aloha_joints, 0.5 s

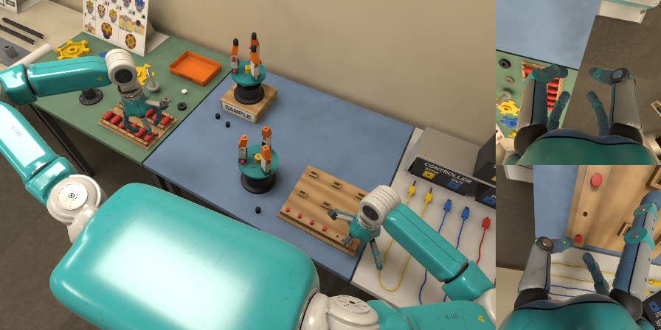R joints 40 67 -45 128 74 -93 101, 349 -294 63, 0 1 -100, 80 -60 0, 24, tips 0 -19 123, 94 0 111, 0 19 123, -96 0 109. L joints 98 96 -90 121 -73 83 -84, 367 387 224, 0 0 -100, -60 -80 0, 44, tips 0 29 123, 29 0 123, 0 -29 123, -29 0 123. Torso joints 435. Base. Camera -81 -173 932, 51 25 -82, 42 -91 -2
[1.711, 1.682, -1.579, 2.117, -1.282, 1.444, -1.472, 0.35, 0.000, 0.029, 0.123, 0.029, 0.000, 0.123, 0.000, -0.029, 0.123, -0.029, 0.000, 0.123, 0.703, 1.167, -0.788, 2.228, 1.293, -1.623, 1.754, 0.19, 0.000, -0.019, 0.123, 0.094, 0.000, 0.111, 0.000, 0.019, 0.123, -0.096, 0.000, 0.109, 0.435, 0.000, 0.000, 0.000]

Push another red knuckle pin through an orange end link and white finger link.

[1.711, 1.682, -1.579, 2.117, -1.282, 1.444, -1.472, 0.35, 0.000, 0.029, 0.123, 0.029, 0.000, 0.123, 0.000, -0.029, 0.123, -0.029, 0.000, 0.123, 0.697, 1.161, -0.795, 2.224, 1.278, -1.618, 1.754, 0.19, 0.000, -0.019, 0.123, 0.097, 0.000, 0.108, 0.000, 0.019, 0.123, -0.096, 0.000, 0.109, 0.435, 0.000, 0.000, 0.000]
